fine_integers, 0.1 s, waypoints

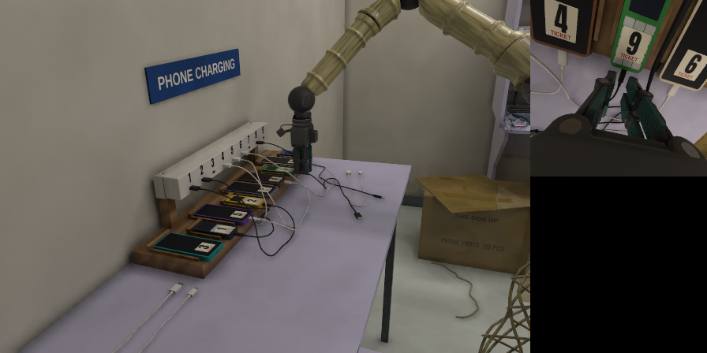R 688 -522 863, 0 1 -100, -47 -88 -1, 20. Base. Camera 901 799 1356, -6 -93 -36, -100 8 -5
68750,-52206,86327,-30426,7540,10,1969,0,0,0

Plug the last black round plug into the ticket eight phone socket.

68587,-52102,88123,-30500,7402,66,4770,53,0,8
